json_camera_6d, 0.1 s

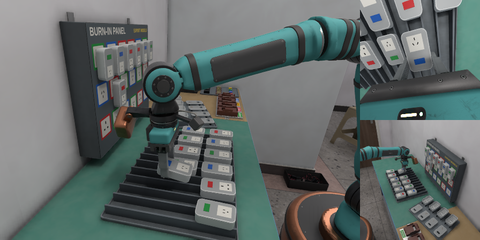R -32 120 589, 4 93 38, -19 38 -91, 53. Camera 437, 4 -92 -39
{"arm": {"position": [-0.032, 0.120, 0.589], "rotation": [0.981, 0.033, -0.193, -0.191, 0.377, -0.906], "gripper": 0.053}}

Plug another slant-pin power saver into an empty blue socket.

{"arm": {"position": [-0.044, 0.087, 0.592], "rotation": [0.969, 0.224, -0.102, -0.183, 0.380, -0.907], "gripper": 0.047}}
